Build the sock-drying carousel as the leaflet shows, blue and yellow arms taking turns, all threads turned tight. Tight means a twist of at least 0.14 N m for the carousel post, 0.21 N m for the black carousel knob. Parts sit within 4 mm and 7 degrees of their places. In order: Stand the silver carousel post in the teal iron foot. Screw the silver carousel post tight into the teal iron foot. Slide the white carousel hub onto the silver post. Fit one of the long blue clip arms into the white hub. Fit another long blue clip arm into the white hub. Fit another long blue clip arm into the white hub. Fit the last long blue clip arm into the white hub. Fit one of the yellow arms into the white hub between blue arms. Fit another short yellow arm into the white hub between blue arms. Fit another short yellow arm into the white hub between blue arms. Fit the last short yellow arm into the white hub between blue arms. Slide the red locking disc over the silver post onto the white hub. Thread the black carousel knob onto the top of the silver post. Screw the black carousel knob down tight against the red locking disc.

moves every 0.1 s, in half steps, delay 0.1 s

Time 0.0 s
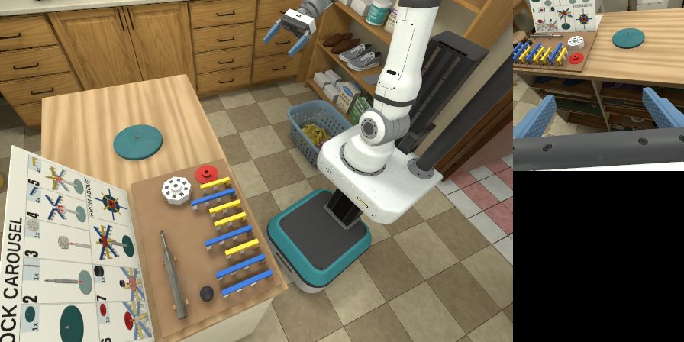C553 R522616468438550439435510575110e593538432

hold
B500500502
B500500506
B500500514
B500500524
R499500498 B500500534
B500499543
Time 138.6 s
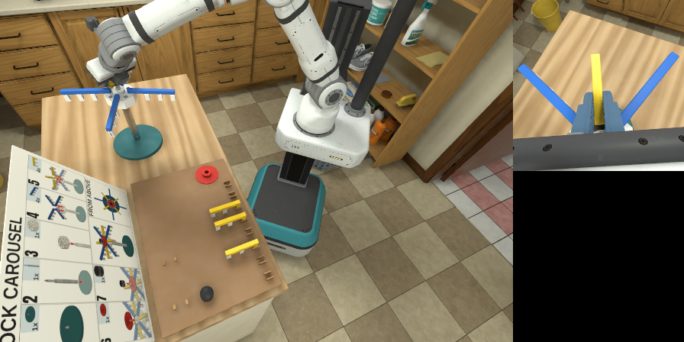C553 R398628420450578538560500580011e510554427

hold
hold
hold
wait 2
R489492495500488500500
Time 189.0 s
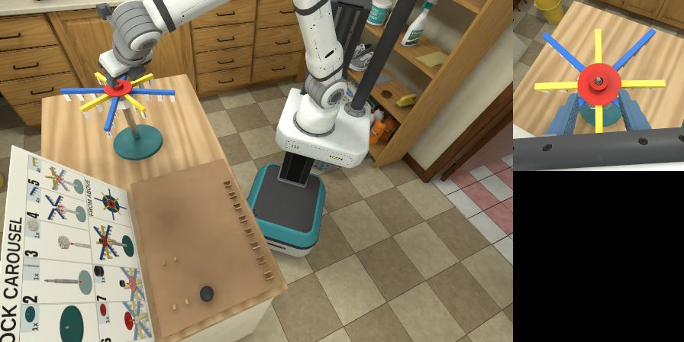C553 R417613405452580536558498582050e524546426

R568490401504478478500
R563498398503476476500
R558506394501476477500
R558512394502476479500
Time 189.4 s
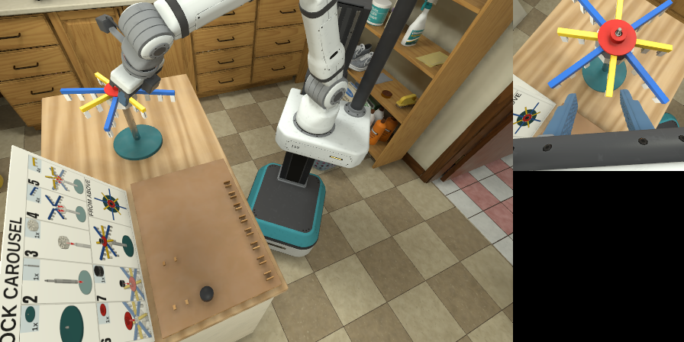C553 R430611385459586531543488589054e529545421

R555528398501476480500
R553544402500474478500
R551554406500474478500
R551560406498474480500
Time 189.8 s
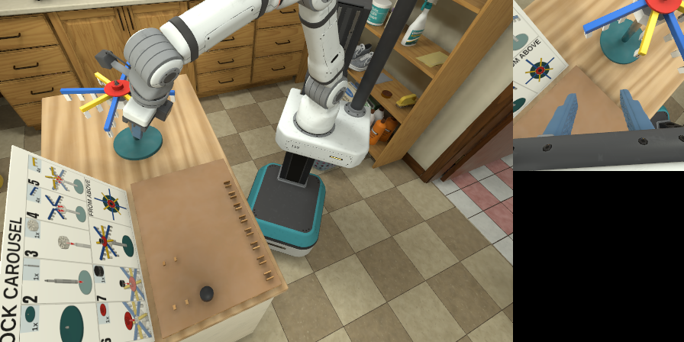C553 R441617365467591526525482595054e528548413

R551562406499474481500
R549560407497474482500
R548560408497474482500
R549560407496474481500
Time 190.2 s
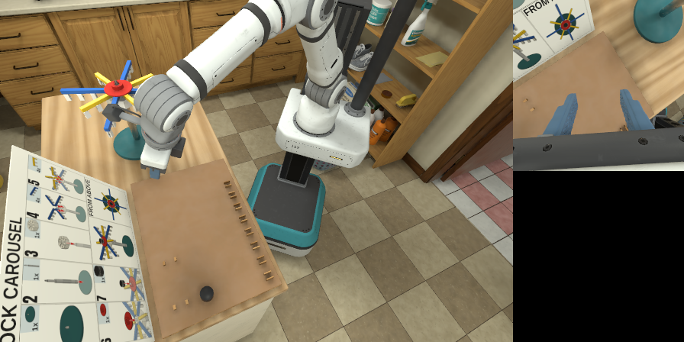C553 R451629346474595520505481598054e527553404

R551560408495472482500
R552558407495472482500
R551558408494472485500
R551558406494472485500
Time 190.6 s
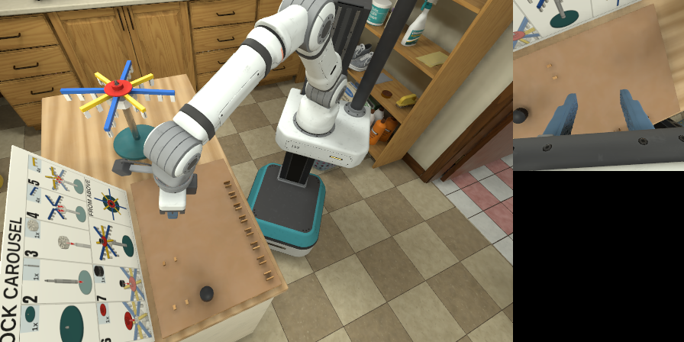C553 R462641328483598513485484598054e526560394

R549560407494472485500
R551558408494472485500
R551558408492472486500
R550558411491474487500
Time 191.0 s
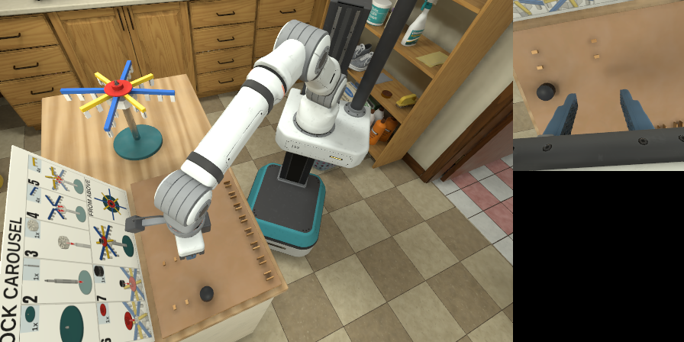C553 R472653309491599508465490593054e525570382

R544554420491476487500
R538550432492478489500
R529542451494484492500
R520534466495490496500
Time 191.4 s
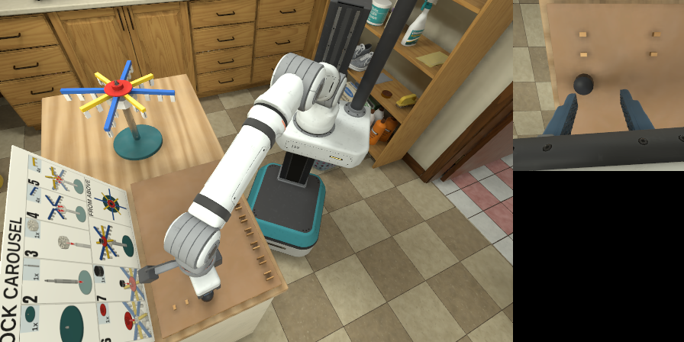C553 R480664294499600502449498586054e525582373

R512518482
R504508492
R500500497
hold
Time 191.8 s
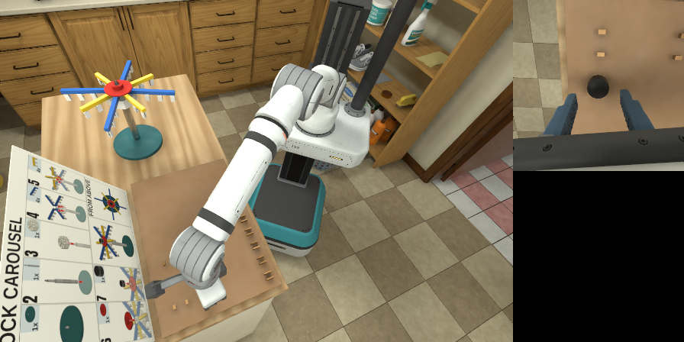C553 R482668290500600500447500585054e525586370

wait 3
R500516500
R500532500500500500493
R500544500
R500542500
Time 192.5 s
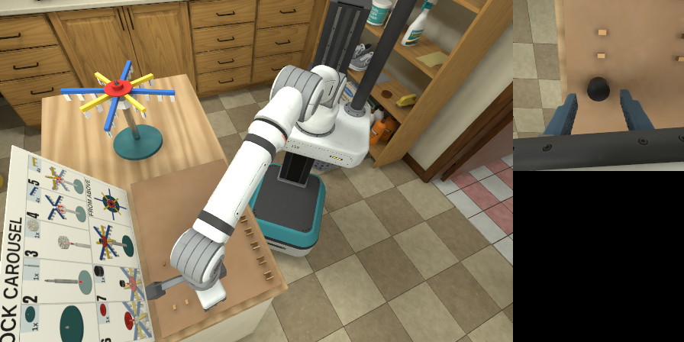C553 R482670290500600500447500585054e525587369

R500536500
R500526500
R500514500
hold
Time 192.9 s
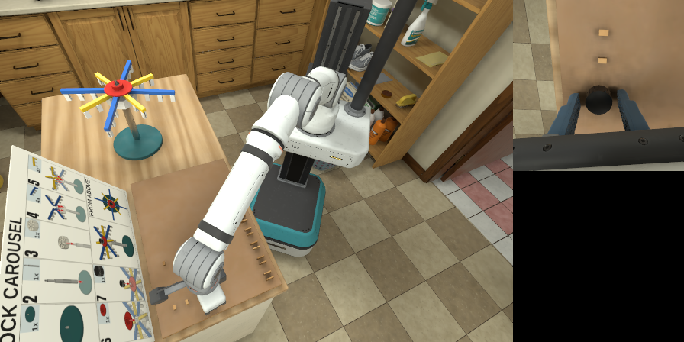C553 R482678290500600500447500585047e524590368

hold
R500498500500500500460
R500498500500500500460
R500500500500500500460
hold
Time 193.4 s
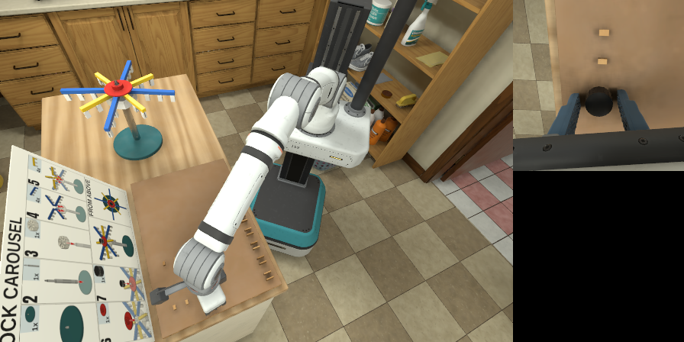C553 R482678290500600500447500585042e524590368

R500500500500500500463
hold
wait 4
R501476502
R500450503
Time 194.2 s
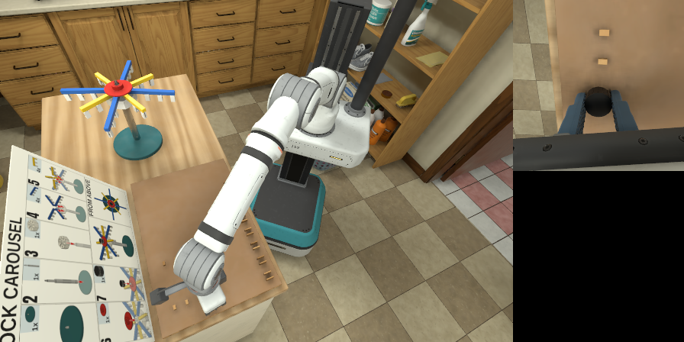C553 R482678290500600500447500585030e524591368

R498418504500504500500
R496404508500508500500
R487400526500512500500
R474408550500512500500
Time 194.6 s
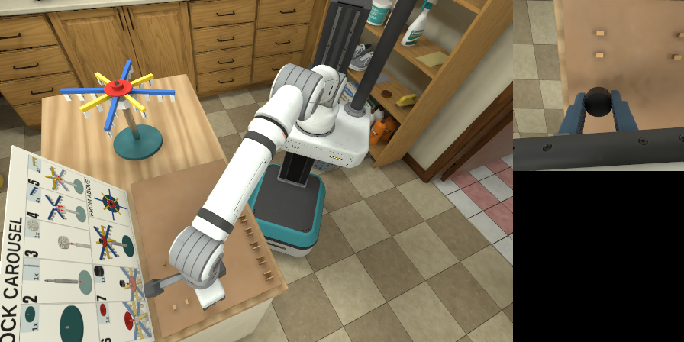C553 R482665291500600500449500586030e525585370

R460424572502512499500
R455442585502512499500
R451452590502512499500
R451452593500512500500
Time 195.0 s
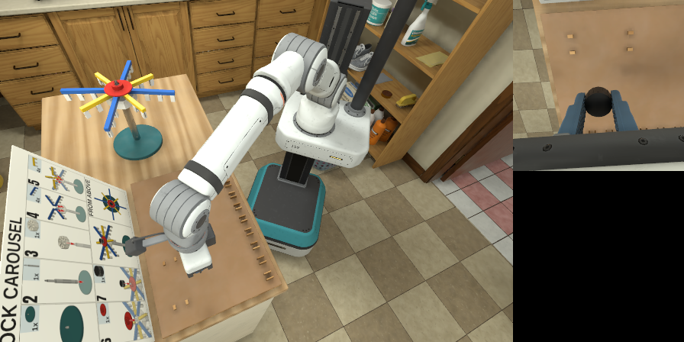C553 R475649303500600500457500590030e524573380

R449452594500512500500
R451454593500512500500
R449454592500512500500
R449454592501512502500
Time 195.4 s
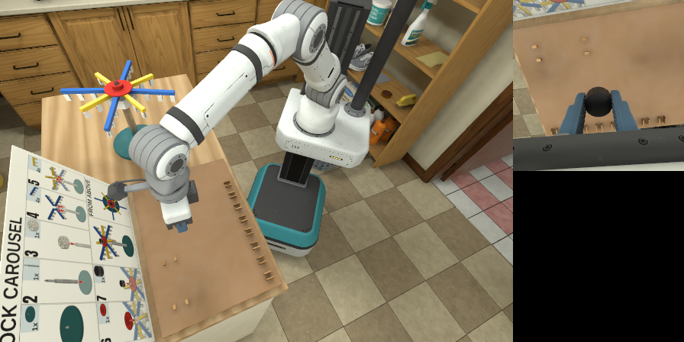C553 R465640321501600500464501593030e522563393

R451454593503512500500
R451452593502512499500
R451454593500512500500
R449454592500512500500
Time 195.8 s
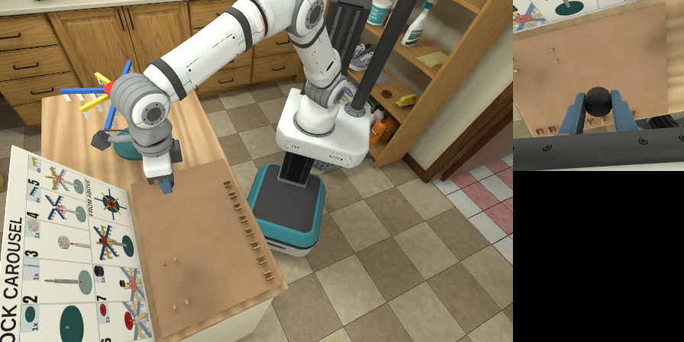C553 R455631340501600500472500596030e521557404

R451454593501512502500
R448454593502512499500
R449460594502512499500
R447466596500512500500
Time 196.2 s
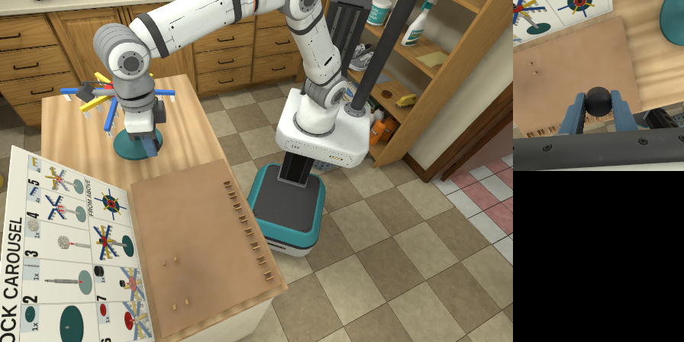C553 R445622358500600500481500598030e519553413

R447474598501512502500
R447478598501512502500
R445486599500512500500
R445494599500512500500
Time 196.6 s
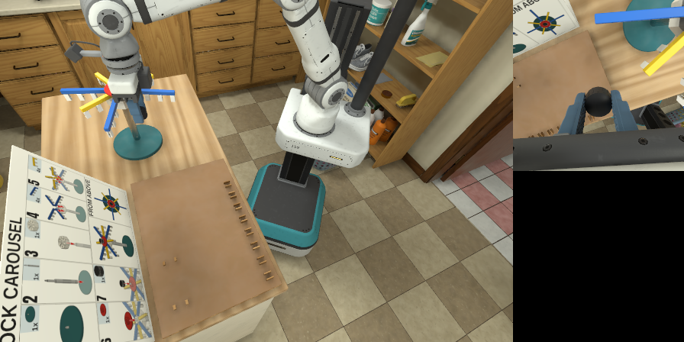C553 R434616378500600500489500599030e516552421

R446498601500512500500
R447500598503510500500
R453500589503510500500
R458500576500508500500
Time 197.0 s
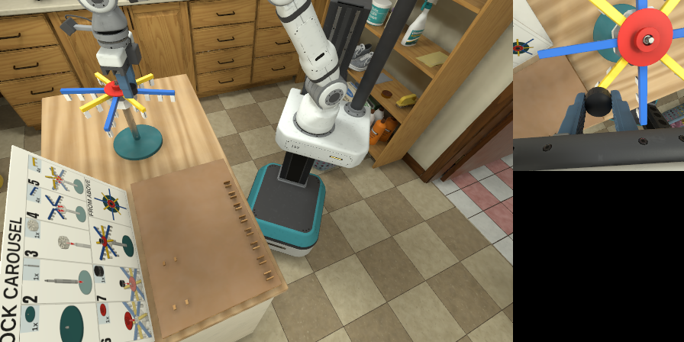C553 R424615398501600500497500600030e511553428

R468500559500506500500
R477500543500504500500
R487500524
R494498509
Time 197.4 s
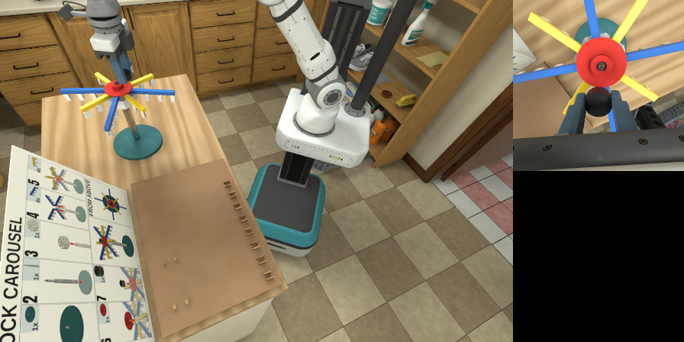C553 R417615410501600500501500600030e506555433

R500498503
hold
hold
R478504500
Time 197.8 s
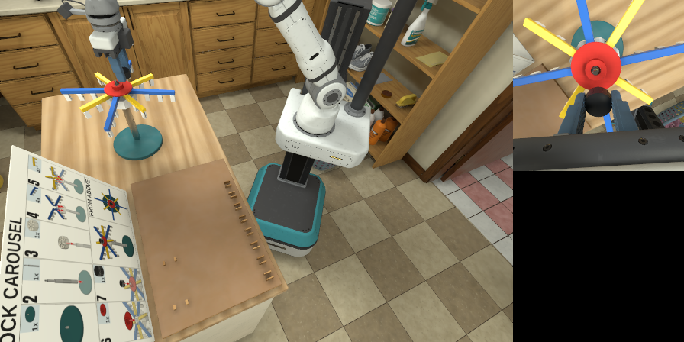C553 R416615412501600500502500600030e506556433

R460508499
R456516499
R470518499
R488516501
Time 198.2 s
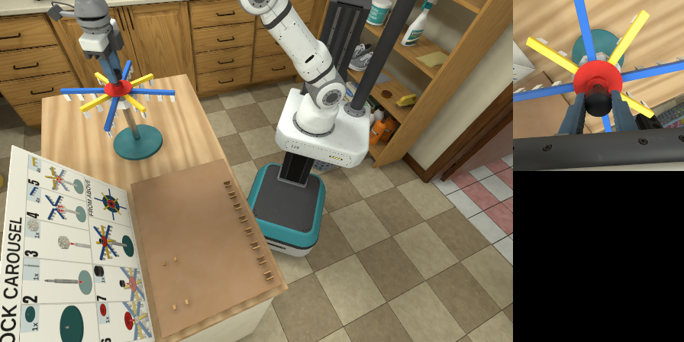C553 R409617412501600500502500600030e500560432

R496516501
hold
hold
hold
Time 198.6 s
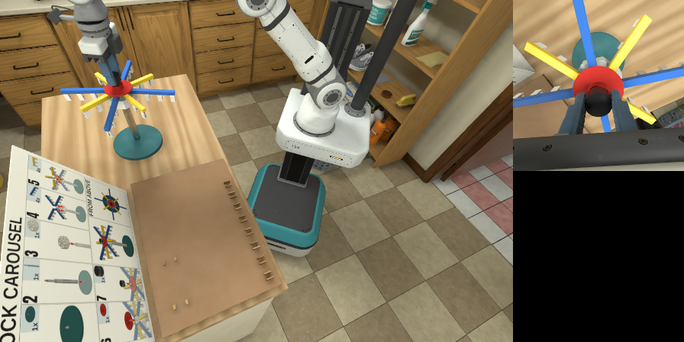C553 R408619412501600500502500600030e499562432

hold
R500500500
R500502500
R500506500
R500506500
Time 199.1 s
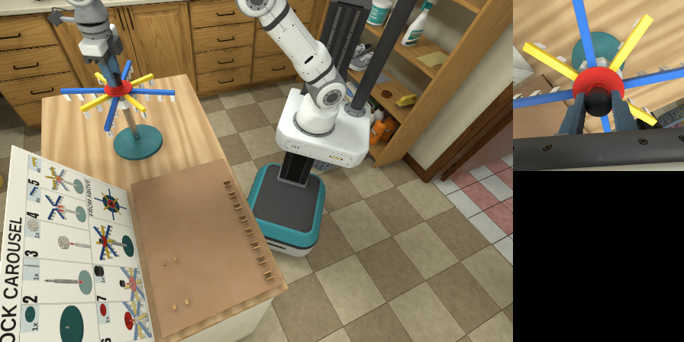C553 R408620412501600500502500600031e499562432

R500504500
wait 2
R498502501
R498502501500508500500
R500502500501548502500
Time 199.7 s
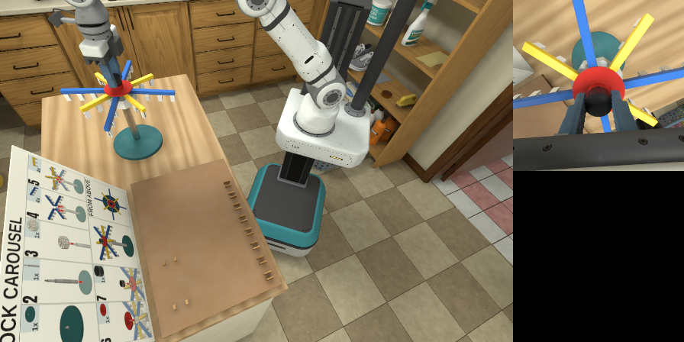C553 R408620411501600500502500600030e499562432

R500502500501590502500
R500502500500616500500
R498502501500620500500
R498502501500620500500
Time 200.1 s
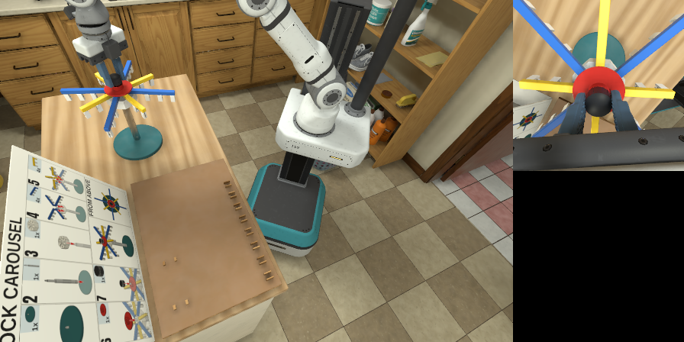C553 R408621411500600500559500581030e499562432

R500502500500620500500
R500502500500622500500
R500502500500622500500
R500502500500620500500
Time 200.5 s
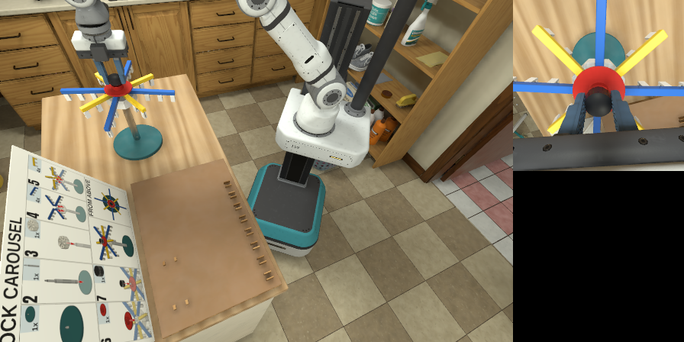C553 R408621411500600500599500511030e499562432

R500502500500620500500
R500502500500622500500
R501502502500622500500
R501502502500620500500
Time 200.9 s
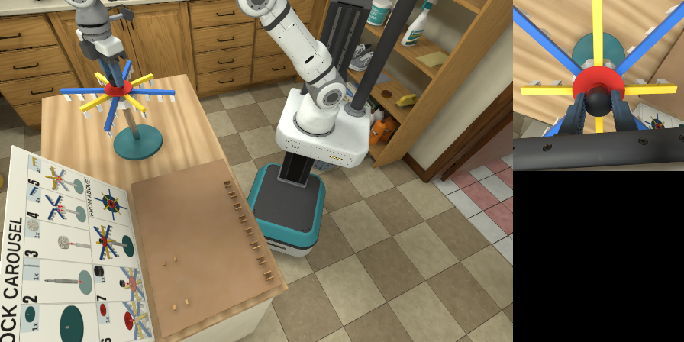C553 R408621411500600500575500434030e499562432

R500502500500620500500
R500502500500622500500
R500502500500622500500
R500502500500620500500
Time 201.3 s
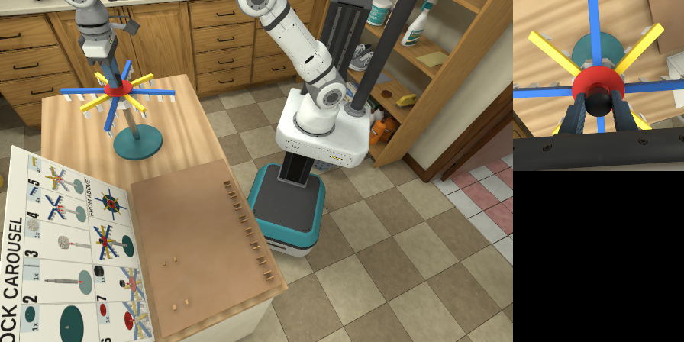C553 R408621411500600500502500400030e499562432

R500502500500620500500
R500502500500622500500
R500502500500622500500
R500502500500620500500
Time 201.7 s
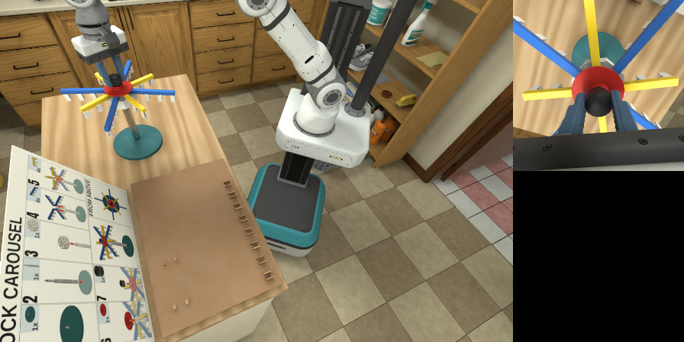C553 R408621411500600500428500431030e499562432

R500502500500620500500
R500502500500622500500
R500502500500622500500
R500502500500620500500
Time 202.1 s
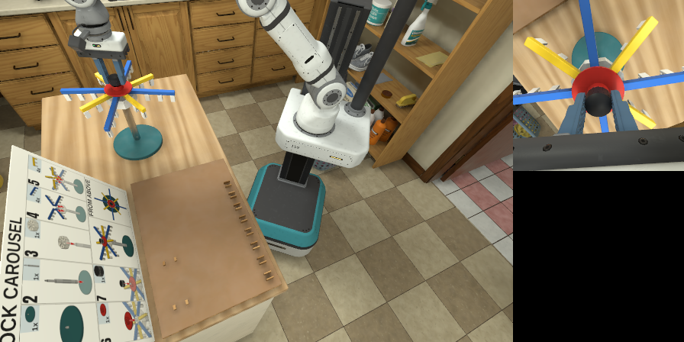C553 R408621411500600500400500507030e499562432

R500502500500620500500
R500502500500622500500
R500502500500614500500
R500502500500574500500
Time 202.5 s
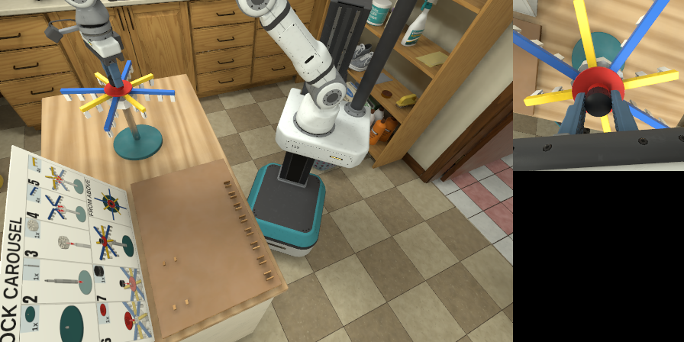C553 R408621411500600500438500578030e499562432

R500500500500532500500
hold
hold
R500502500500500500511
hold
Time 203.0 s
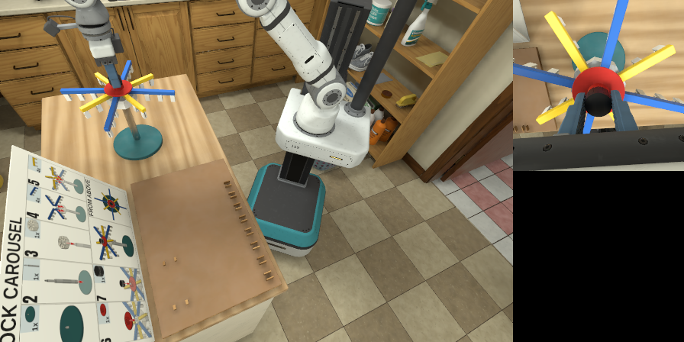C553 R408621411500600500457500590030e499562432

hold
hold
R500498500500492500500
R500498500500452500500
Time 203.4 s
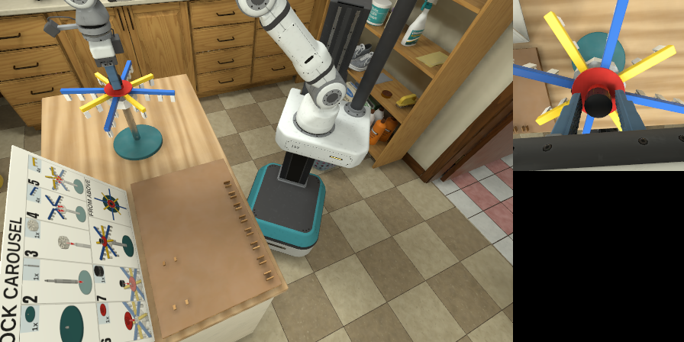C553 R408621411500600500457500590041e499562432

R500500500500410500500
R500500500500384500500
R500500500500380500500
R500498500500378500500
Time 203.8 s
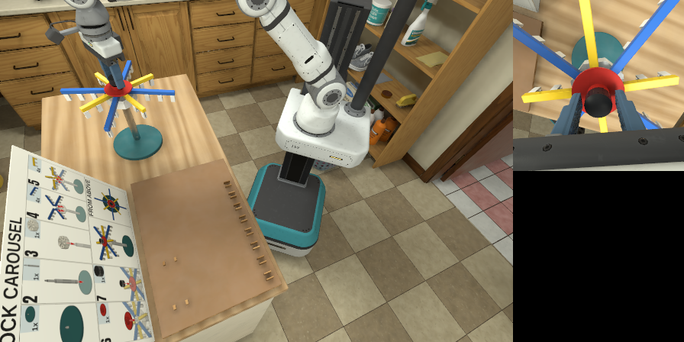C553 R408621411500600500419500559041e499562432

R500500500500378500500
R501500502500378500500
R501500502500380500500
R500498500500380500500
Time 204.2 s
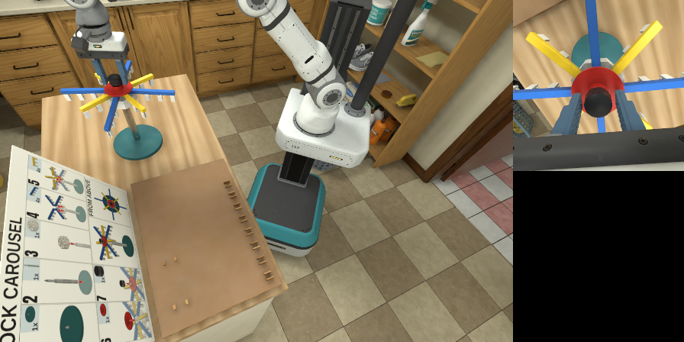C553 R408621411500600500402500479041e499562432

R500498500500378500500
R500500500500378500500
R500500500500378500500
R500500500500378500500
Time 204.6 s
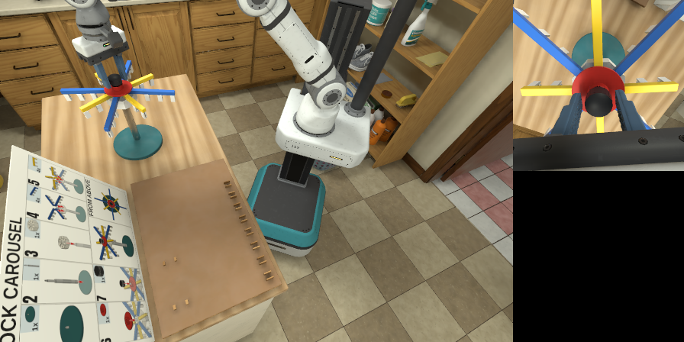C553 R408621412500600500450500413041e499561432

R500500500500378500500
R500500500500378500500
R500500500500380500500
R500500500500380500500
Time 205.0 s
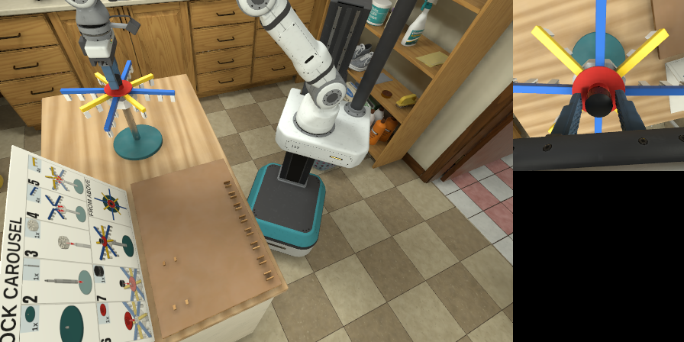C553 R408621412500600500531500405041e499561432

R500500500500378500500
R500498500500378500500
R500500500500378500500
R500500500501378502500
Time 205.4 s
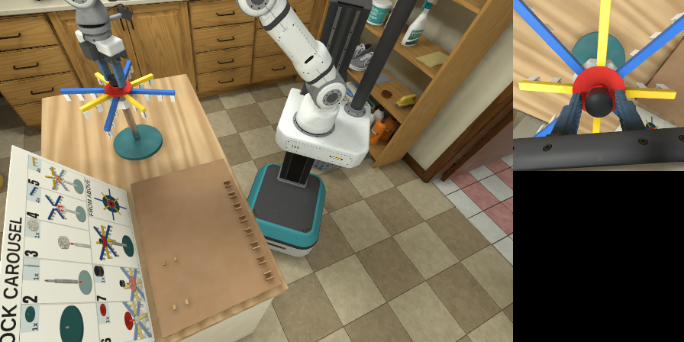C553 R408621412501600499591499459041e499562432

R500500500501378502500
R501498502500378500500
R500500500500380500500
R500500500500380500500
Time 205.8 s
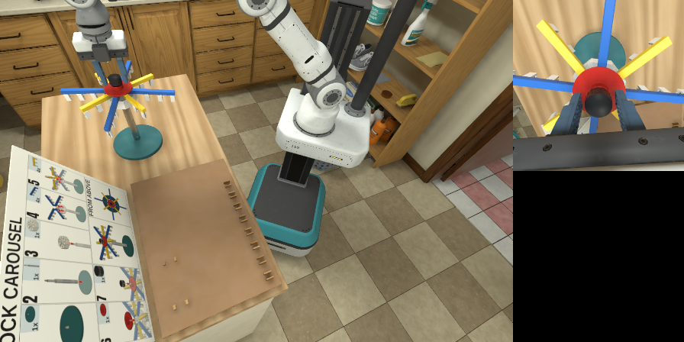C553 R408621412500600500592500540041e499562432

R502500499500378500500
R500498500500378500500
R500500500500386500500
R500500500500426500500
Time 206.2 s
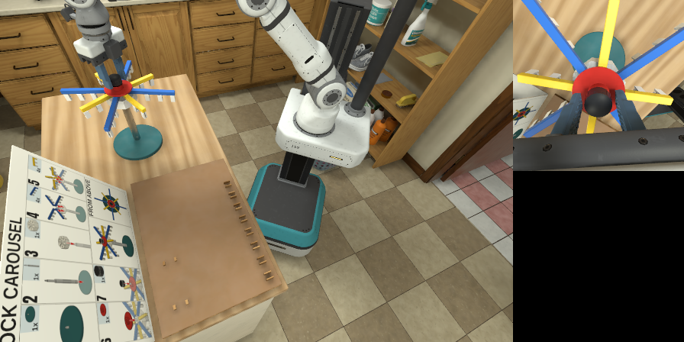C553 R408621411501600500532500595041e499562432

R500500500500468500500
hold
R500500500500500500460
R500500500500500500460
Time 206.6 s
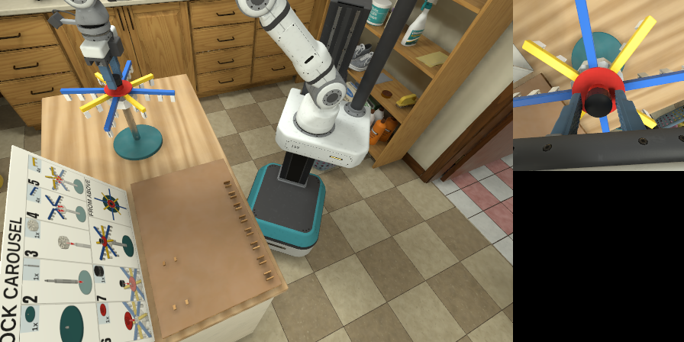C553 R408621412501600500499500600041e499562432

R500500500500500500460
R500500500500500500466
hold
hold
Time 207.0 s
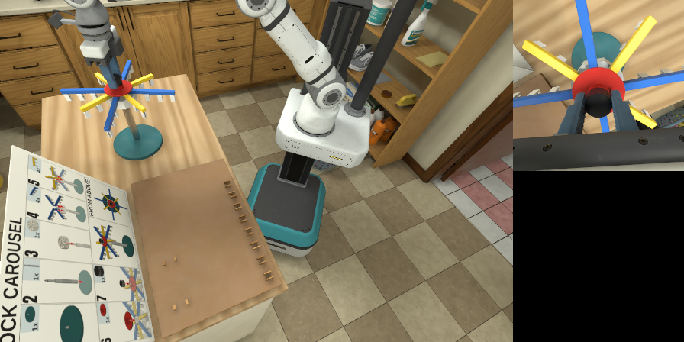C553 R408621411501600500499500600031e499562432

R501500502500508500500
R501500502500548500500
R500500500500590500500
R500500500500616500500
R500500500500620500500
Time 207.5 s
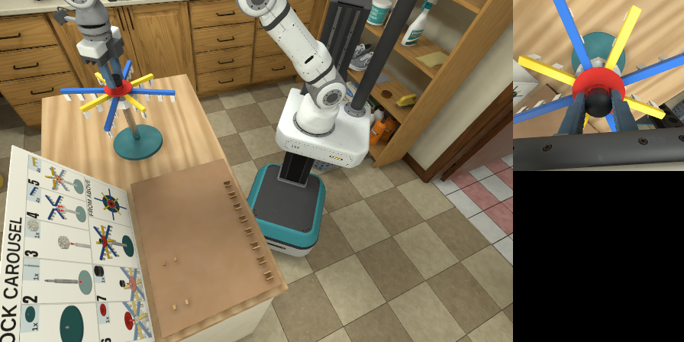C553 R408621411501600500528500596031e499562432

R500500500500622500500
R500500500500622500500
R500500500500622500500
R500500500500620500500
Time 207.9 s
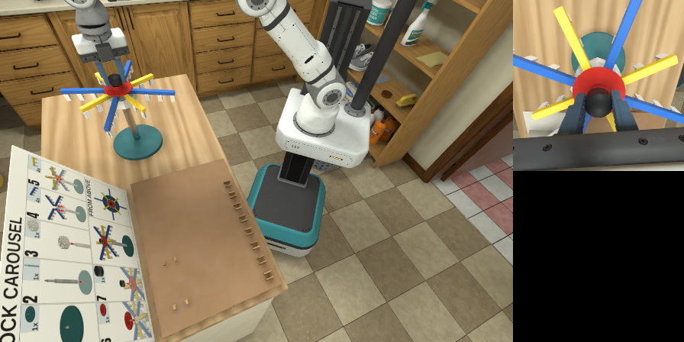C553 R408621411501600500590500544031e499562432

R500500500500622500500
R500500500500622500500
R500500500500622500500
R500500500500622500500
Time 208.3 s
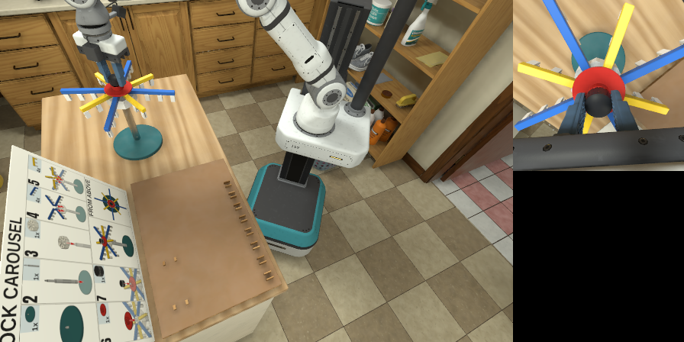C553 R408621411500600500593500463031e499562432

R500500500500622500500
R500500500500622500500
R500500500500622500500
R500500500500622500500
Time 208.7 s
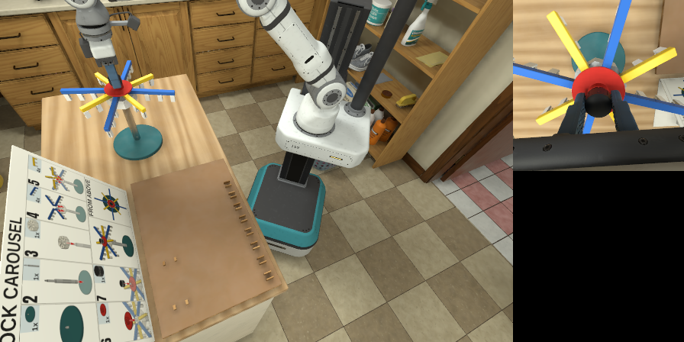C553 R408621411500600500534500406031e499562432

R500500500500620500500
R498500501500620500500
R498500501500622500500
R500500500500622500500
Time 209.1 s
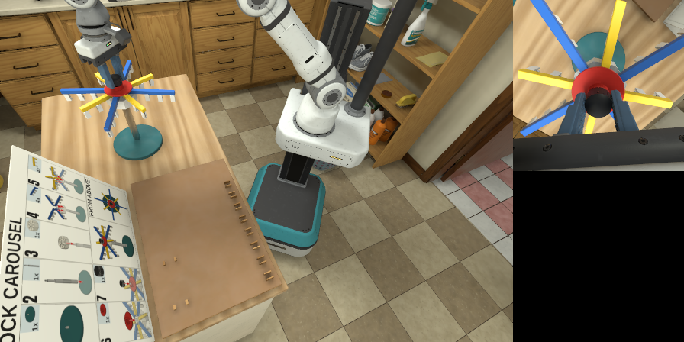C553 R408621411500600500454500411031e499562432

R500500500500622500500
R500500500500622500500
R500500503500622500500
R501500502500622500500
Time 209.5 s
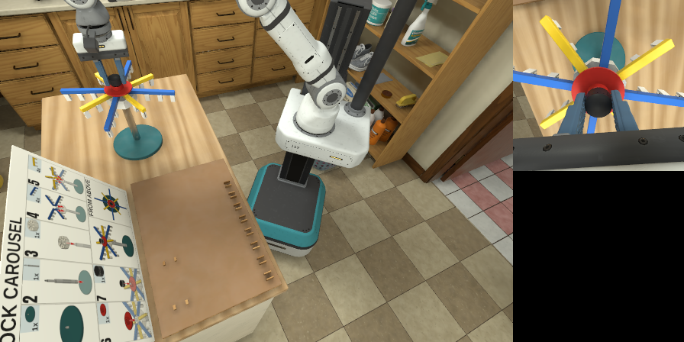C553 R408621411500600500403500475031e499562432

R500500500500622500500
R500500500500622500500
R500500500500622500500
R501500502500614500500
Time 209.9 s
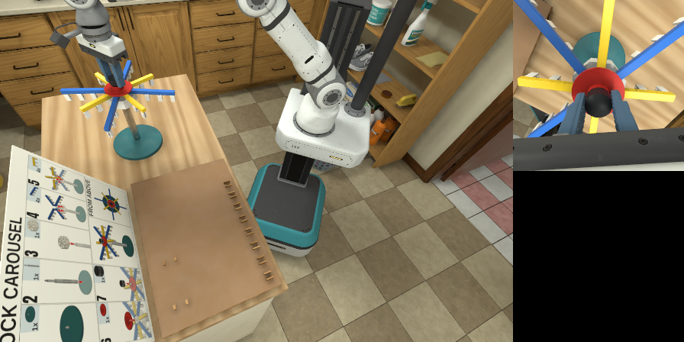C553 R408621411500600500417500555031e499562432

R501500502500574500500
R500500500500532500500
hold
hold
